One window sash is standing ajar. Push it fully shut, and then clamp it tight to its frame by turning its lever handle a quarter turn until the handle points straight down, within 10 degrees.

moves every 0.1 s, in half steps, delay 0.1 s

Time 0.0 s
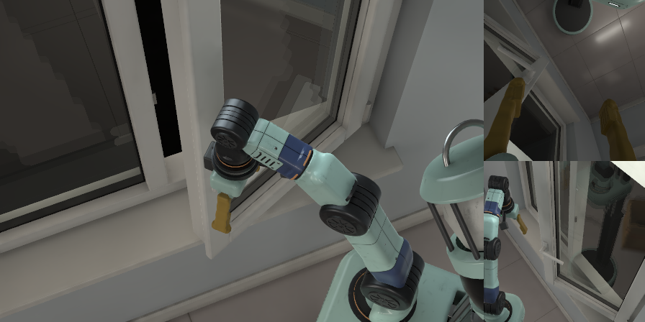C563 R496791387500600500461500408100e537758369

hold
R501506502504500499500
R500514504511502496500
R501524508520504490500
R501536513529504486500
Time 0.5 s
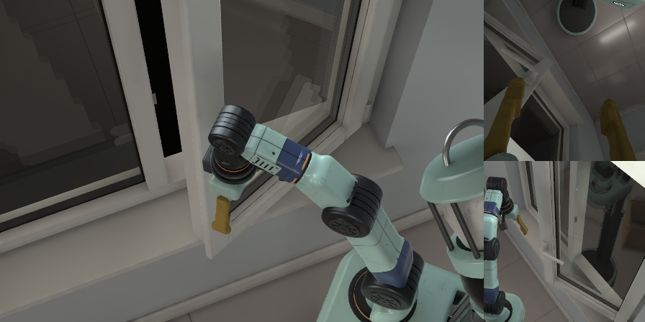C563 R496793388503600506460506409100e537758368

R501544519533504485500
R501546523535502486495
R502546525535502486500
R502546527536500488493
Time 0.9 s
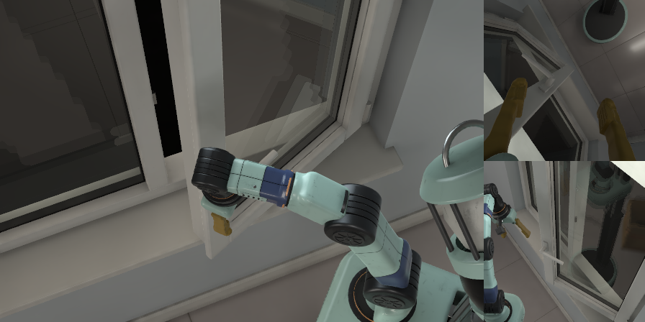C563 R496803392514595529460532414095e537757365

R504546526536500488500
R504546526536498488493
R504548526534496488500
R507548527534494488493
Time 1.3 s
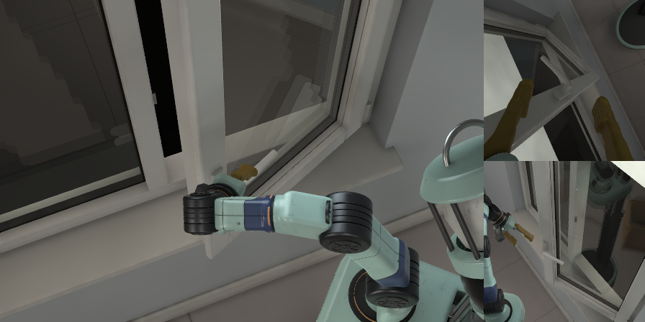C563 R497813398523582553465557426081e535758362

R509548527534492488500
R511548528534490488491
R515548526534488488500
R518548527532488487491
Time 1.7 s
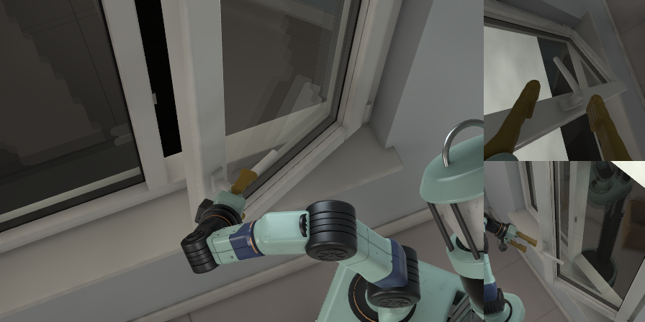C563 R499823404526563573475577442065e530761360

R520546529532486487500
R525546529532484487494
R529542529530482488500
R532538532528482489500
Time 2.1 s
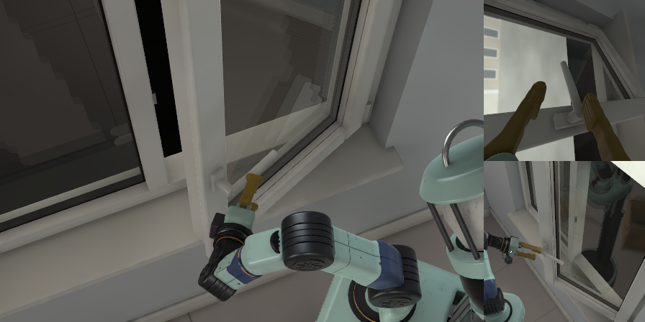C563 R504833410522541588489591460050e522767359

R533534534528482489500
R533530534528480489500
R529526534526476490500
R523522536525474492500
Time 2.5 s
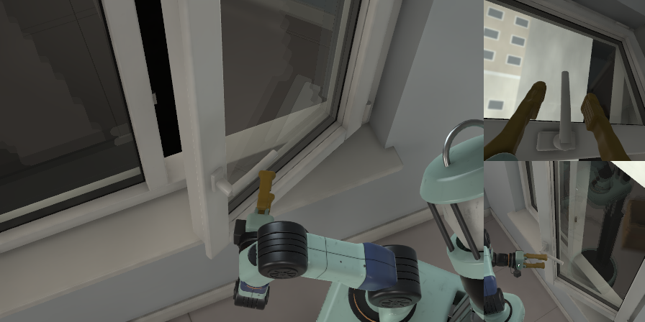C563 R511840417511520597502598479050e513776359

R513516533520476496500
R504510531513480501500
R500506522507486501500
R500502511
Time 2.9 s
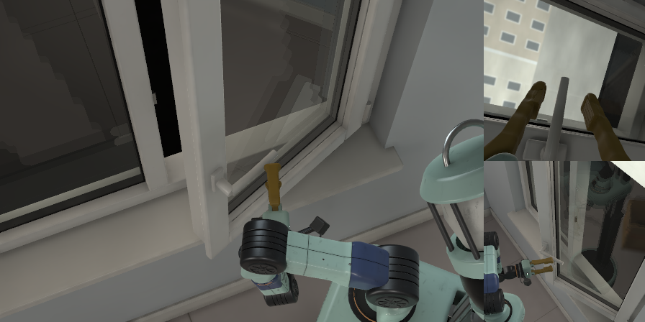C563 R513844423495508600506600493050e507788365

hold
hold
R501500502
R499500518
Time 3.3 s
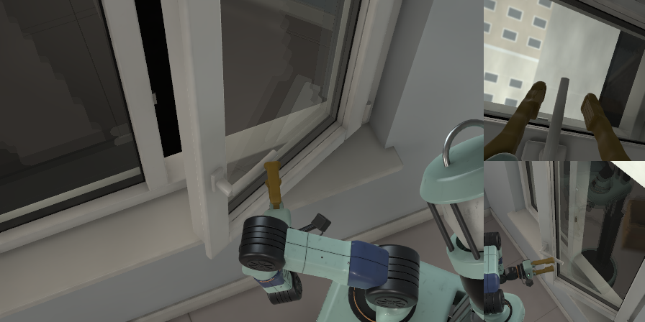C563 R513844424493507600506600493050e507790367

R496502534500500500492
R495502541
R497502540500500500482
R497500529
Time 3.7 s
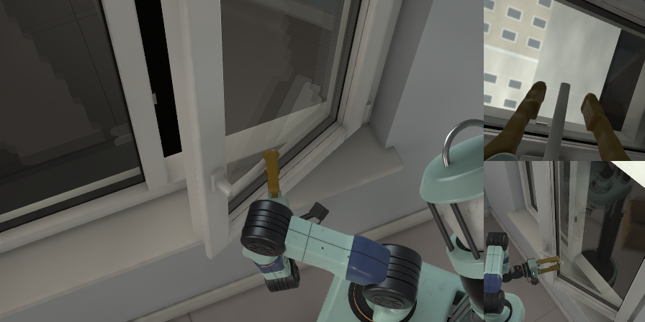C563 R512844431493507600506600493048e508790373

R499500518
hold
hold
hold
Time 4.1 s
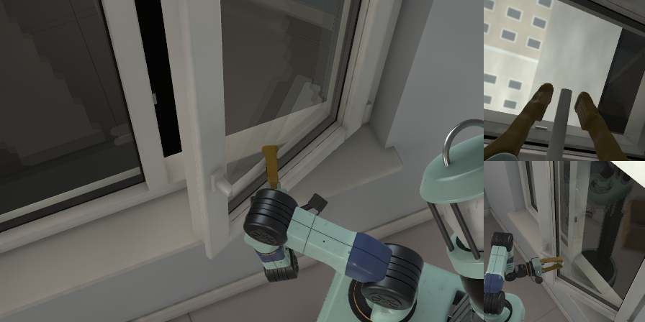C563 R512844434493507600506600493032e510790378

R500502500500500500468
hold
hold
hold
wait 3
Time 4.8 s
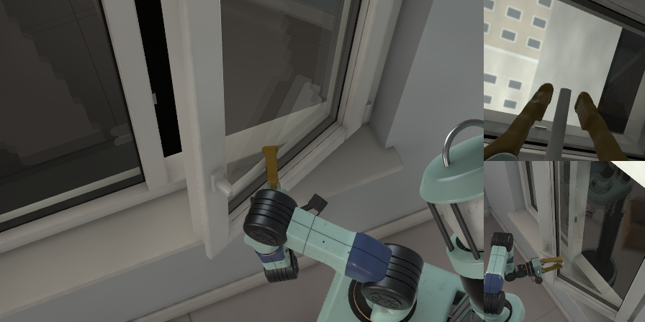C563 R512845434493507600506600493032e510790378

hold
hold
hold
hold
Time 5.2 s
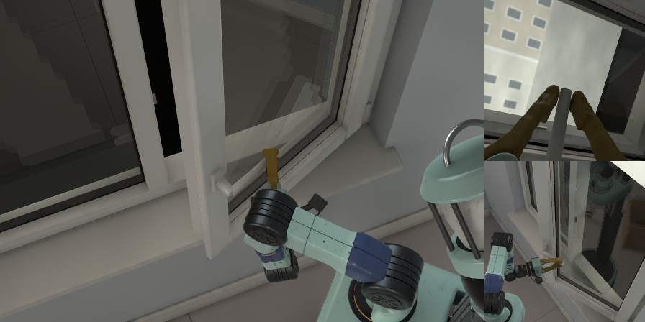C563 R512844434493507600506600493016e510790378

hold
R487500512500502500500
R475500523500504500500
R456500541500508500500
R443500555499510503500
